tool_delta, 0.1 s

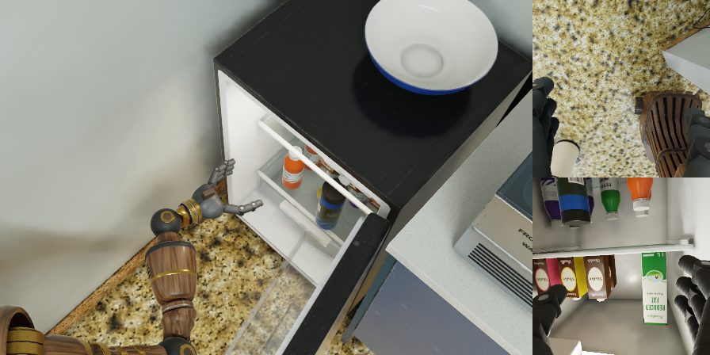R -35 1434 730, 79 22 57, -59 0 81, 113, tips 0 -66 145, 23 65 147, 0 65 147, -23 65 147. L -1078 1128 443, 0 100 0, 98 0 19, 126, tips 0 76 145, 23 -74 147, 0 -74 147, -23 -74 147. Camera 1751, 2 88 47, 100 -2 0

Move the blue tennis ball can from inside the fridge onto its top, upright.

R521500505500500500501t500500500i500500500m500500500r500500500 L500500521
